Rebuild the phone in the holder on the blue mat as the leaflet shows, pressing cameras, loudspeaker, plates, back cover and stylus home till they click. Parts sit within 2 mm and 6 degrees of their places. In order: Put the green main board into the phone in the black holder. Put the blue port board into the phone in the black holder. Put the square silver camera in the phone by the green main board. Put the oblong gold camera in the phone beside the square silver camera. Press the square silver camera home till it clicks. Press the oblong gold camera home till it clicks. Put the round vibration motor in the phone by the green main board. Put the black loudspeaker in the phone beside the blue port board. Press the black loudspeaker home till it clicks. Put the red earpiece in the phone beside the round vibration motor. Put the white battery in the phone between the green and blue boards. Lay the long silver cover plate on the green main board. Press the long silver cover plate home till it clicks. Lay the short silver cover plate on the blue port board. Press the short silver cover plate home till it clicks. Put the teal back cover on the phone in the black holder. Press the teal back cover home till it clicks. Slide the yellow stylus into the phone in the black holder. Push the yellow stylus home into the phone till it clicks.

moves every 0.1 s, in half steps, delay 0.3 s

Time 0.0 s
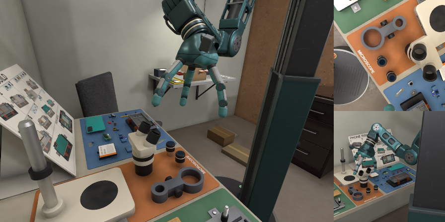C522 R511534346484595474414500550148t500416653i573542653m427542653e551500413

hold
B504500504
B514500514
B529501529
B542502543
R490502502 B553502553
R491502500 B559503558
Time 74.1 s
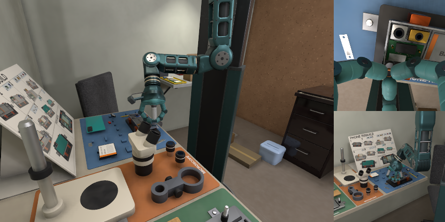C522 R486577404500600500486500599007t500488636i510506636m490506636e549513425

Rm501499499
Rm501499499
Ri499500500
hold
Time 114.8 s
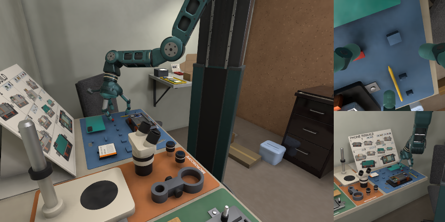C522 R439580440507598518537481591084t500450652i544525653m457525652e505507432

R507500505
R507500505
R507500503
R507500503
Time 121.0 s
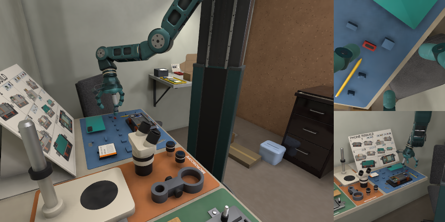C522 R434576445491598517451481585084t500450652i544525653m457525652e493500436

Rt500503500i498499500m502499500
R501500498499506502500t500508497i493496497m507496497
R501500498499516502500t500512492i490494492m510494492
R502500496497524501500t500512489i490494490m510494490
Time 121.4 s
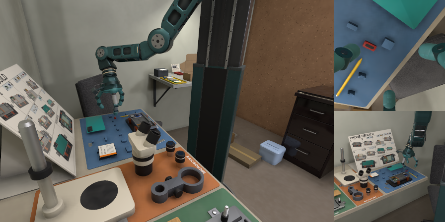C522 R434576445491598517451481585084t500450652i543525653m457525652e493500436

R504500495496532500500t500512487i490494487m510494487
R504500495495536502500t500511491i490494491m510494491
R504500495495536502500i491495494m510494494
R504500495495534502500i491495498m509495498
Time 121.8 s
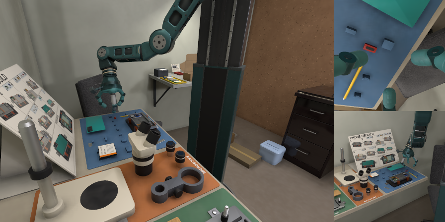C522 R434576444492598516463482591058t500463643i532519644m468519644e494501435

R504500495495534502500t500502500i491495499m510494499
R502498495497536503500t500502500i495497500m504497500
R504500495497536501500t500505500i495497500m504498500
R504502495496534500500t500506500m503499500
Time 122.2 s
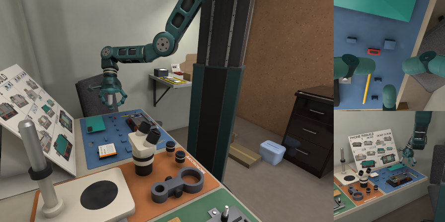C522 R435576443495599514488485598034t500473637i521512637m479512636e498503436

R504506495495534502500
R503508497495536502500t500504500
R503510497495536502500t500502500
R503512497495534502500t500504498i494497497m506497497
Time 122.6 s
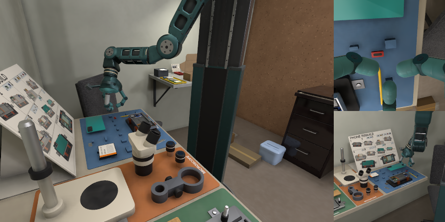C522 R436576442498599512514488598023t500478637i516509637m484509636e501505435

R502514496497534503500t500502500i499500500m500500501
R502514496497536501500t500503499i496498498m504498498
R503514497496536500500t500501501i502501501m497501501
R503514499495534502500
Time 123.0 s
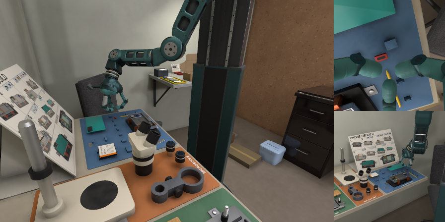C522 R436578441500600509540492592016t500482636i513508636m487507635e505507434

R503514497497534503500
R503514497497536503500
R502514496497536503500
R503514497495534502500
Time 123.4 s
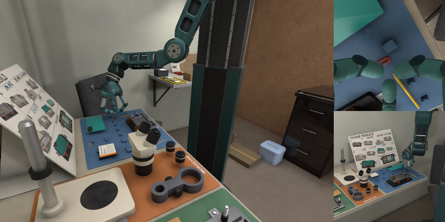C522 R437581441501600505562495578016t500483637i514508636m486508636e509508434

R502514496496534500500
R503512499497530501500
R503510499499522502500
R503506499499516502500
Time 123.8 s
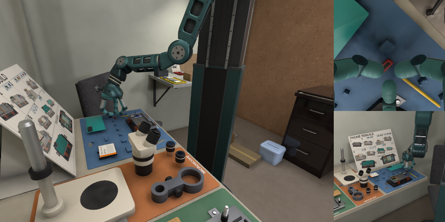C522 R438584440501600502581499559017t500483637i514508636m485508636e513510432

R501504498499510502500
hold
hold
hold
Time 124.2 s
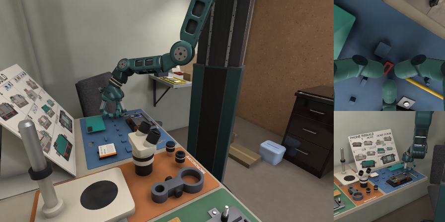C522 R438586440500600500589500545017t500483637i514508636m485508636e515510431

R500504500498500499500
R500508500
R500508500
R500508500
hold
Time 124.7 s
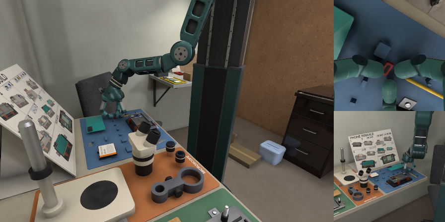C522 R438587439500600500589500545017t500483637i514508636m485508636e515510431

R500502500
hold
R500502500501500498500
R500500500
hold
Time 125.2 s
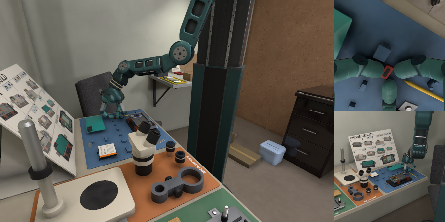C522 R438588439500600499589500545017t500483637i514508636m485508636e514510431

Rt500503500i498499500m502499500
Rt500505500i496498500m504498500
Rt500505500
Rt500502500i498499500m501499500
Rt500501498i497498498m503498498
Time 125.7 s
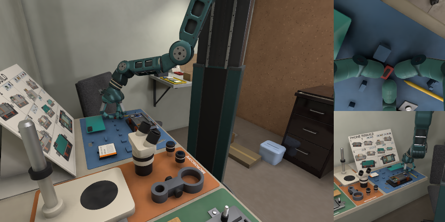C522 R438589439501600500589499545016t500484637i514508636m486508636e514510431

Rt500502498i496498497m504498497
Rt500502498
hold
hold
R501496498
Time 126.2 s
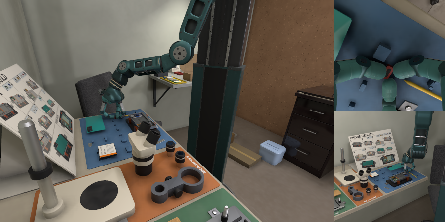C522 R438588440501600500589499545012t500487636i513507637m487508637e514510431

R503488499
R509476495
R517466490
R539454476
R561446461500498500500
R580462448
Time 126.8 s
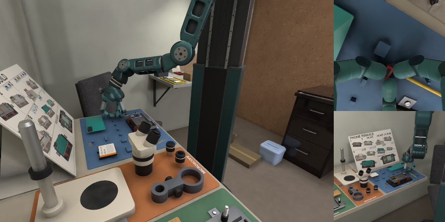C522 R439585439501600500589499545012t500487636i513507637m487507637e518511430

R589482443
R594494441
R593500443500498500500
R594502441
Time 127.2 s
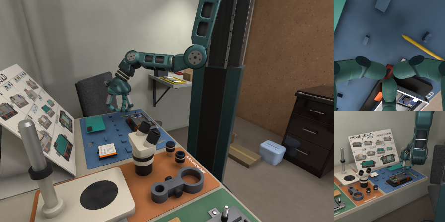C522 R450576432500600500589500546012t500487636i513507637m487507637e530514426

R589502443
R576502453
R557504464
R537508477
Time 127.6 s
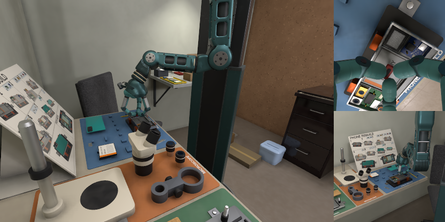C522 R470576419500600500588500547012t500487636i513507637m487507637e552513424

R521510487500498500500
R509508495
Rt500501500i496498497m504498497
R501500498498500499500
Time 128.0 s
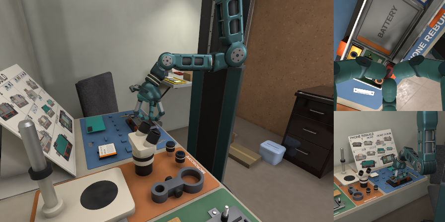C522 R483576411500600500588500547012t500487636i513507637m487507637e564510428

hold
hold
R500504500
R500508500500498500500t500501499i497499498m503499498
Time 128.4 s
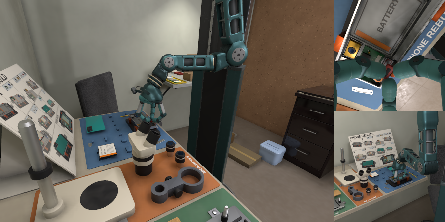C522 R484577410500600500588500547012t500486637i512507637m487507637e564510429

R501508498i497499498
R501504498i498499498m502499498
R500502500
R500502500
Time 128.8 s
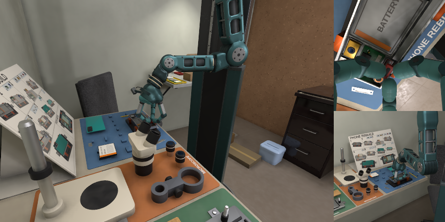C522 R484578410500600500588500548012t500486637i512507636m487507636e564510429

Rt500500499m502499499
hold
hold
Rt500501500i499500500m501500500
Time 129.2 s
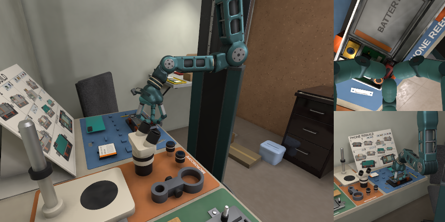C522 R485579410500600500588500548012t500486637i512507636m487507636e564510429

Rt500501500i500500501m499500500
Rt500499500i501501500
Rt500498500i502501500m498501500
Rt500497500i503502500m497502500
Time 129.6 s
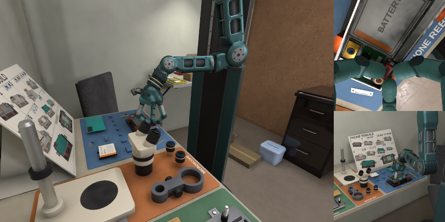C522 R484579410500600500588500548013t500485637i512507636m487507636e564510429

Rt500497500m498501500
hold
hold
hold
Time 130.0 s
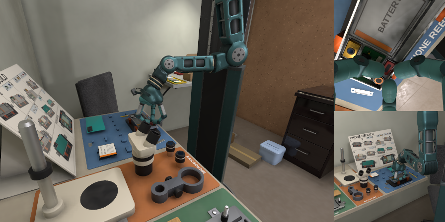C522 R484579410500600500588500548017t500483637i514508636m485508636e564510429

hold
R500498500
R500494500
R500486500
R500478500
R502480501
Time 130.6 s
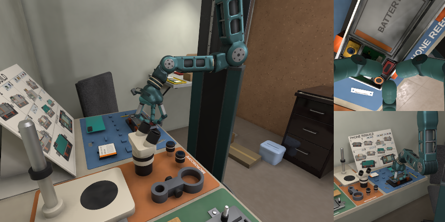C522 R484579410500600500588500548019t500482637i515509636m485509636e564510429

hold
hold
hold
R488500488502492501500t500498499i502501500m498501500
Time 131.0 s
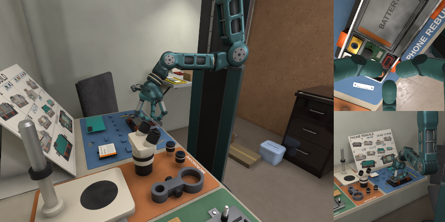C522 R485575410500600500588500548019t500482637i515509636m485509636e565510429

R476500474502484501500t500492499i507504500m493504500
R465500460500474500500t500487500i512507500m488507500
R456500452498468499500t500485505i515509507m485509507
R451500448498466499500t500484513i515509514m485509514
R452500446500464500500t500482515i516509515m484509515
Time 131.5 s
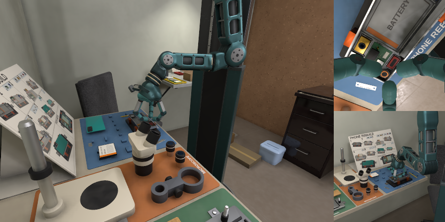C522 R482575407500600501584500555028t500477636i519511636m481511636e559511429

R454500447500464500500t500486511i512507510m488507510
R454498447500464500500i507504504
R454500447498464499500t500497501
R452500446498466499500
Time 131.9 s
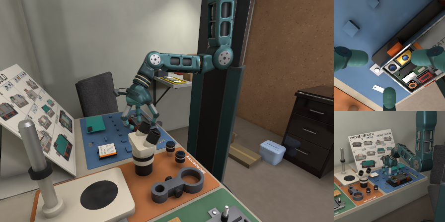C522 R471575395500600501567500575072t500456650i538522650m462522650e545514427

R451500448498466499500
R451500448500464500500
R454506447500464500500
R455512447497466501500
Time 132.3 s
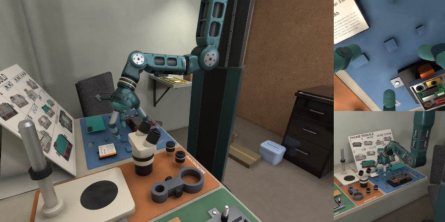C522 R463575385500600501548499588082t500451653i542525653m458525653e533514423

R462516457497472501500
R471518467500478500500
R479516478500484500500
R487512485498490499500
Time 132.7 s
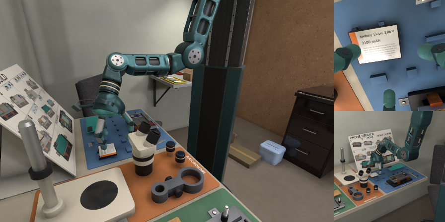C522 R453577374500600500523500597082t500451653i543525653m457525653e517511416

R494506493
hold
R500498500499500502500
hold
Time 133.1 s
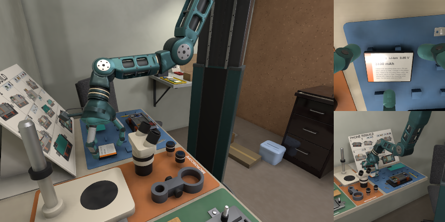C522 R448580369501600500511500599082t500451653i543525653m457525653e508507412

hold
R502508501
R502516501
R502516501
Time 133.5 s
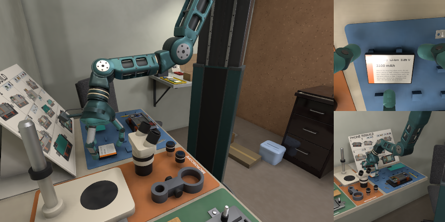C522 R447580368500600500510500599082t500451653i543525653m457525653e508507412

R500512500
R500508500
R500506500502500501500
hold
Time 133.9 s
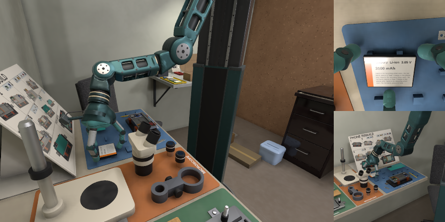C522 R448583368500600500510500599082t500451653i543525653m457525653e508507411

hold
hold
Rt500505500i496497500m504497500
hold
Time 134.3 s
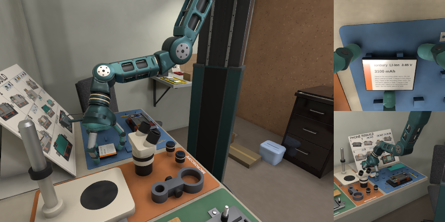C522 R448584369500600501510499599082t500451653i543525653m457525653e508507411

Rt500505499i496497499m504497499
Rt500505495i495497495m505497495
Rt500505494i496497494m503498496
Rt500502501i498499501m502499501
Rt500505502i494497502m507496501
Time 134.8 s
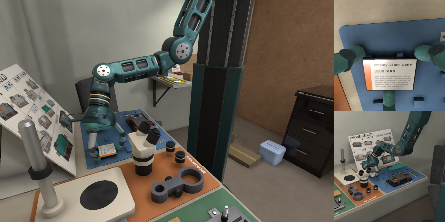C522 R448584369500600501510499599073t500456652i539522652m461522652e508507411

Rt500507502i490494502m513493500
Rt500508499i489494499m513492498
Rt500508499
R500496500
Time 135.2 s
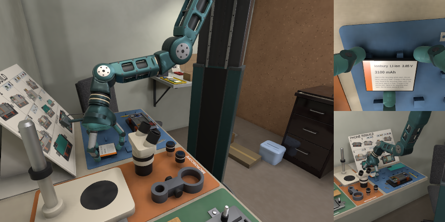C522 R448584369500600501510499599070t500458651i537521652m461522652e508507411

R501492503
R505486509i490495498
R509478519500498500500
R516470538
